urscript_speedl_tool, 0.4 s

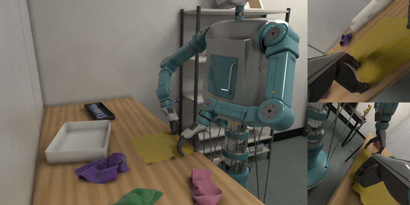R 94 517 1171, 0 100 0, 31 0 -95, 0, tips 16 44 122, 19 56 125, 4 53 123. L 148 517 964, 0 100 0, 92 0 38, 55, tips 15 -13 124, 21 -83 125, 4 -83 125. Base. Camera 532, -1 29 96, 100 2 0

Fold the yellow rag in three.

speedl(in_tool([0.000, -0.012, 0.004, 0.00, 0.00, 0.00]), a=5) # right
rq_move(233) # right
set_thumb([-0.008, -0.070, 0.027]) # right
set_index([0.004, 0.048, 0.018]) # right
set_middle([0.000, 0.026, 0.009]) # right
speedl(in_tool([0.000, 0.000, 0.000, 0.00, 0.00, 0.00]), a=5) # left
rq_move(103) # left
set_thumb([0.000, 0.003, 0.000]) # left
set_index([0.000, 0.000, 0.000]) # left
set_middle([0.000, 0.000, 0.000]) # left
set_base([0.000, 0.000, 0.000])
